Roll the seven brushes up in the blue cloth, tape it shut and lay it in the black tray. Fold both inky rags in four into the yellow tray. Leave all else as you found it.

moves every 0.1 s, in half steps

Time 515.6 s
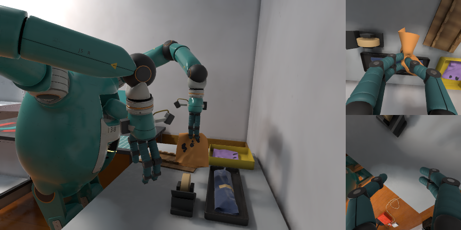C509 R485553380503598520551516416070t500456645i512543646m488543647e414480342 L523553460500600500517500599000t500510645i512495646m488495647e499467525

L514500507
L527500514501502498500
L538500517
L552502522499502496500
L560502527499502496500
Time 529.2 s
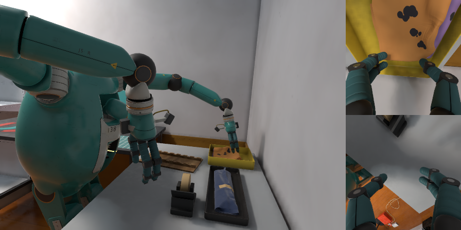C509 R485553380503598520551516416070t500456645i512543646m488543647e414480342 L588587533526596489522505597069t500544646i512458647m488457647e505505559

L500512500
L500510500
L500512500
L500510500
L500510500
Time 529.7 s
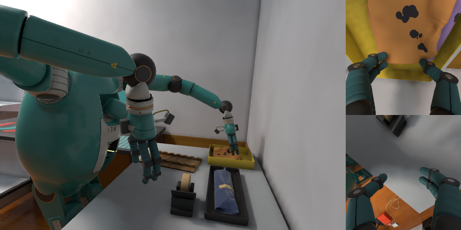C509 R485553380503598520551516416070t500456645i512543646m488543647e414480342 L588590533526596489522505597069t500544646i512458647m488457647e505507558

L500510500
L500512500
L500512500
L500512500
L500512500
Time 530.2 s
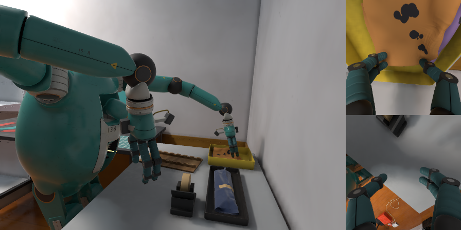C509 R485553380503598520551516416070t500456645i512543646m488543647e414480342 L588593533526596489522505597069t500544646i512458647m488457647e505509557

L500510500
L500510500
L500510500
L500512500
L500512500
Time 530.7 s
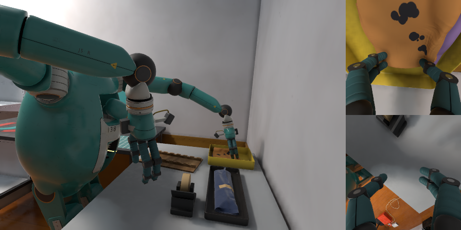C509 R485553380503598520551516416070t500456645i512543646m488543647e414480342 L588596533526596489522505597069t500544646i512458647m488457647e505511556

L500512500i500499500
L499512502
L500500500500500500500i500498500
L500500500
hold
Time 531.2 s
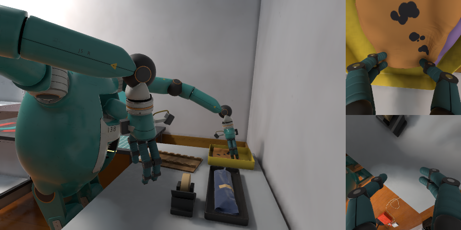C509 R485553380503598520551516416070t500456645i512543646m488543647e414480342 L588596533526596488522506597069t500544646i512457647m488457647e505512556

Lt500501499
Li500499500
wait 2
L500496500
L497492501
L497482501t500500501
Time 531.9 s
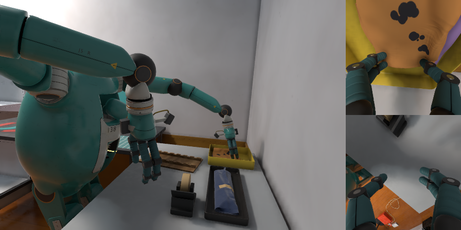C509 R485553380503598520551516416070t500456645i512543646m488543647e414480342 L588596533526596489522506597070t500544645i512457646m488457647e505511557

L500476500
L500468500i500501500
L496466501502500501500
L487462500
L479458499503500503500
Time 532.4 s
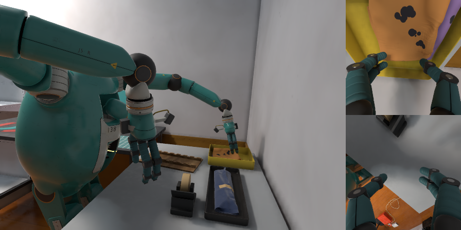C509 R485553380503598520551516416070t500456645i512543646m488543647e414480342 L587587533526596490522505597070t500544646i512457647m488457647e505504560

L471452498504500506500
L466448499506500506500
L462446500506500506500
L460446499506500508500
L461446497504502508500
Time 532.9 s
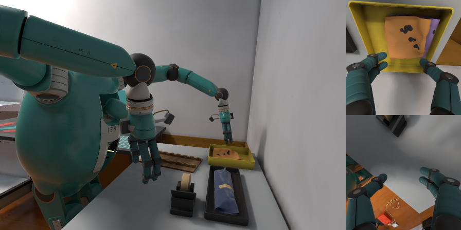C509 R485553380503598520551516416070t500456645i512543646m488543647e414480342 L577573533521598495522501598070t500544646i512457647m488457647e501490566

L460448495504502506500
L453454490505504504500
L446458484503506503500
L441464480503508503500
L438468477502510501500
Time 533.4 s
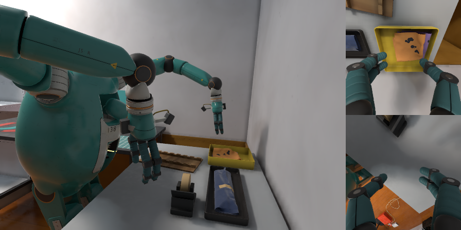C509 R485553380503598520551516416070t500456645i512543646m488543647e414480342 L564561530517598497526498596070t500544646i512457647m488457647e495479572

L437468474502512501500e473462518
L435468474502510501500e474462514
L435468474502510501500
L436472476502510501500
L441466475500510500500
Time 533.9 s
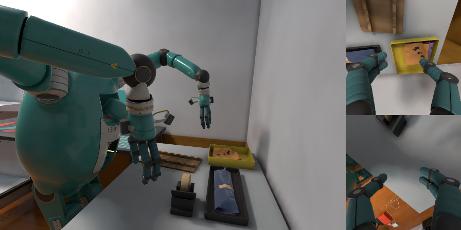C509 R485553380503598520551516416070t500456645i512543646m488543647e414480342 L546553524518598498536496593070t500544646i512457647m488457647e487470577

L446472479502510501500
L459480484
L474488489499504502500
L487496494
hold
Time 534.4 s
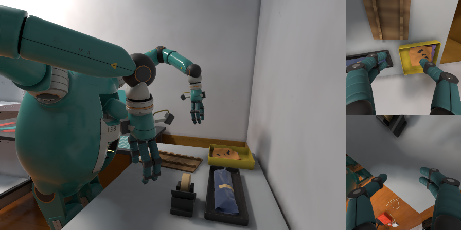C509 R485553380503598520551516416070t500456645i512543646m488543647e414480342 L536548520517598497541496591070t500544646i512457647m488457647e484467579

L500500500
hold
hold
hold
hold
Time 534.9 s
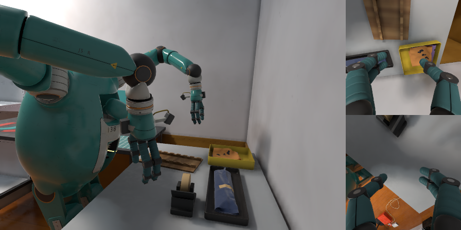C509 R485553380503598520551516416070t500456645i512543646m488543647e414480342 L536548520517599497541496591070t500544646i512457647m488457647e484467579

hold
hold
hold
hold
hold
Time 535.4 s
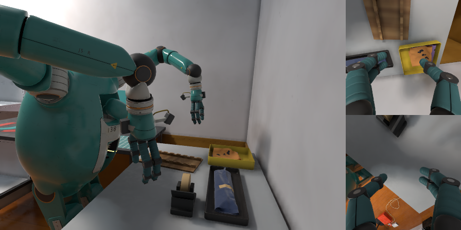C509 R485553380503598520551516416070t500456645i512543646m488543647e414480342 L536548520517599497541496591070t500544646i512457647m488457647e484467579

done
